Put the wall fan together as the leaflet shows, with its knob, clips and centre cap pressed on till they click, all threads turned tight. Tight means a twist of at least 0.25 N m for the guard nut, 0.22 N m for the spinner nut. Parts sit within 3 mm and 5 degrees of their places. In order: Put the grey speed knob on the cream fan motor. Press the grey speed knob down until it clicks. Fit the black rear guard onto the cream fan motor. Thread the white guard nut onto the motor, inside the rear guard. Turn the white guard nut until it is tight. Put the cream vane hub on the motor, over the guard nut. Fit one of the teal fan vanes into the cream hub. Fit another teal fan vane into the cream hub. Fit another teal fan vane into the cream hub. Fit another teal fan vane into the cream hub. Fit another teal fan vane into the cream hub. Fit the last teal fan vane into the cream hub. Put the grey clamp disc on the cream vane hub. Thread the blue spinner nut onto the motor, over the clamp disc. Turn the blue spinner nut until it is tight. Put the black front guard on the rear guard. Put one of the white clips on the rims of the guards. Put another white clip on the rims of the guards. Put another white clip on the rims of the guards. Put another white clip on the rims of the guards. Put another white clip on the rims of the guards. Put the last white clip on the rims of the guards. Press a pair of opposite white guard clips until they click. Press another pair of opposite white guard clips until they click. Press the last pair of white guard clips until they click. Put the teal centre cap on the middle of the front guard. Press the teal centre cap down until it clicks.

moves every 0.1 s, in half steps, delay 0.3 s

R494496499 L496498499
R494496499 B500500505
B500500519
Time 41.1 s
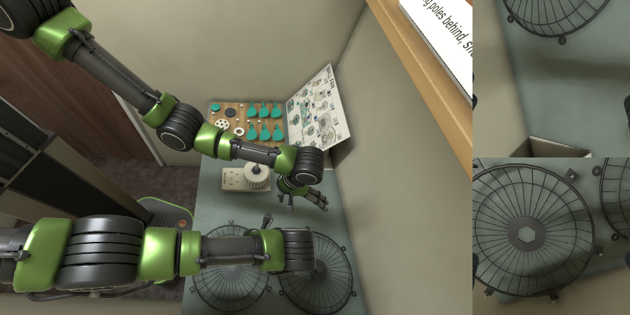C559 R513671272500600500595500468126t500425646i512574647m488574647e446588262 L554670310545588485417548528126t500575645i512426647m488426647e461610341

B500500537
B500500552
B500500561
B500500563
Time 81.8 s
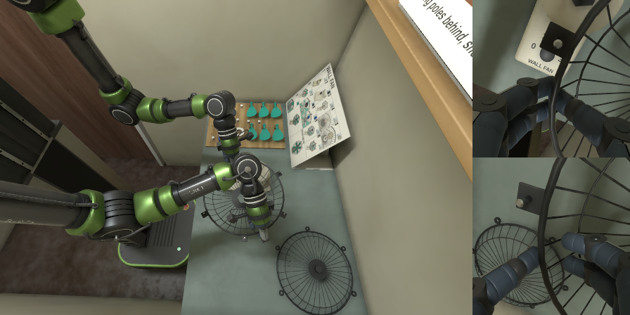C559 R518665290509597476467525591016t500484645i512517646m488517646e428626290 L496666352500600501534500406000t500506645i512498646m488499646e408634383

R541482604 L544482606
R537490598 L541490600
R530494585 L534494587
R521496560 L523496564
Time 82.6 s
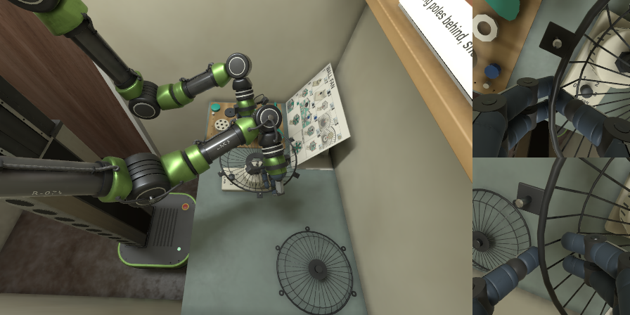C559 R530659319508597476468525591016t500484645i512517646m488517646e445612306 L508659382500600500533500406000t500506645i512498646m488499646e421631389

hold
hold
hold
R497498496
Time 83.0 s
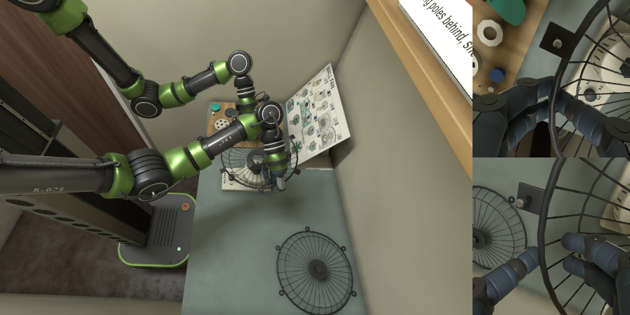C559 R530658320508597476468525591016t500484645i512517646m488517646e445612306 L509659383500600501533501406000t500506645i512498646m488499646e421631389

R498498495
hold
hold
hold
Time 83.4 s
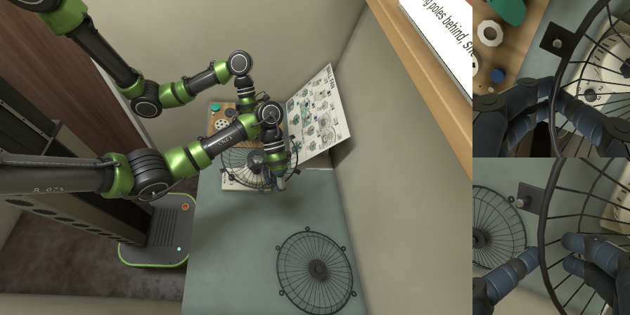C559 R530658321508597476468525591016t500484645i512517646m488517646e445612306 L509659383500600501533501406000t500506645i512498646m488499646e421631389

hold
R499506497499498497500 L496502500
R501514498 L494510499501496498500
R501532498 L494528499
R499546497498498499500 L495544497m500504499
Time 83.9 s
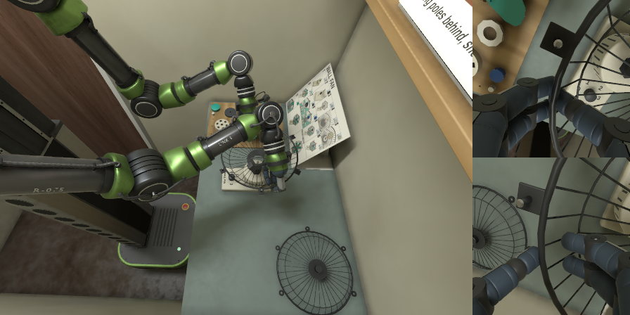C559 R530659320508597477468525591016t500484645i512517646m488517646e445612306 L509659383500600501533501406000t500507645i512498646m488499646e421631389

R499560497 L496558498
R497566496 L496566500
R496560498 L496560500
R496548498 L496548500
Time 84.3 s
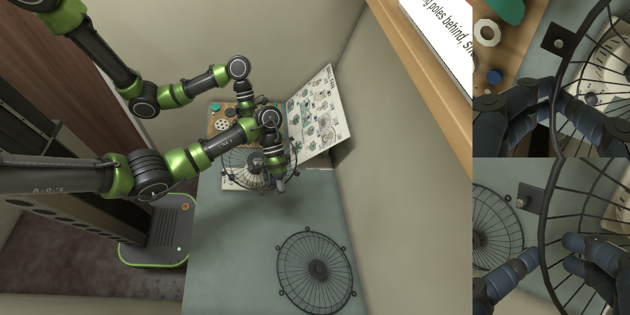C559 R531665320509597476467525591016t500484645i512517646m488517646e445612306 L508665383501600501534501406000t500507645i512498646m488499646e419632388

R496532498 L496532498
R499520497 L496520498
hold
hold
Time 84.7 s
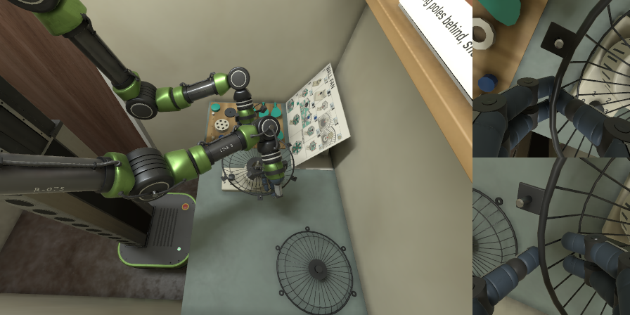C559 R531674320509597476467525591016t500484645i512517646m488517646e446611306 L508674383501600501534501406000t500507645i512498646m488499646e417632388

hold
hold
hold
R495502497 L497502501m500504498
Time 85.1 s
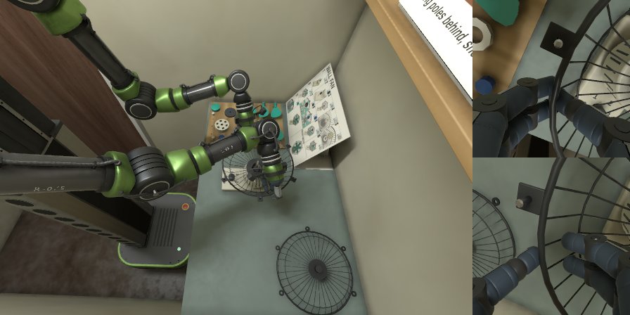C559 R531675320509597477467525591016t500484645i512517646m488517646e446611307 L508675383501600501534501406000t500507645i512498646m488499646e416632388

R495506497 L497506501
R495508497 L497508501
R496508498 L498508499
R497510496 L498508499
R497512496 L498510499
R497514496 L498512499
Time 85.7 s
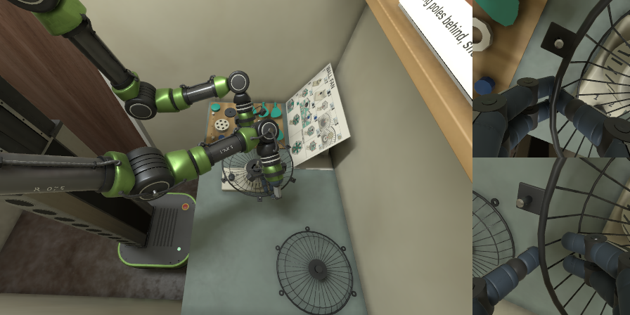C559 R531676320509597476467525591016t500484645i512517646m488517646e446611307 L508677383501600501534501406000t500507645i512498646m488499646e416632388

R497510496 L498510499
R498508499 L498508499
hold
R496504498 L496502498
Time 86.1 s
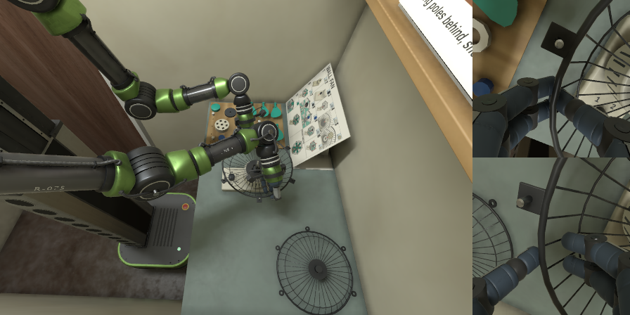C559 R531679320509597477467525591016t500484645i512517646m488517646e446611307 L508679383501600501534501406000t500507645i512498646m488499646e416632388

R497502496 L496502498
R497504496 L496502498
L498502499t500494497
R498498499 L498496499
